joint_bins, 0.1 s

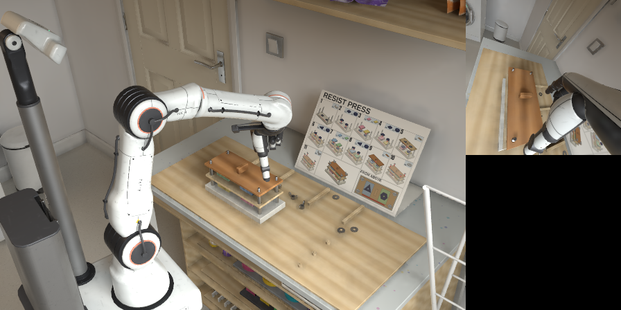R joints 1 7 108 23 64 -102, 571 124 184, 0 -1 -100, 45 89 -1, 99, tips 21 -15 175, 22 147 176, 8 62 106, -14 57 94, -30 55 84. Torso joints 495. Base. Camera -289 -1033 1185, 45 69 -56, 82 -58 -5

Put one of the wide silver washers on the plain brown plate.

130 129 126 127 130 128 152 128 132 128 128 125 128 128 128 128 128 128 128 128 128 128 128 128 128 128
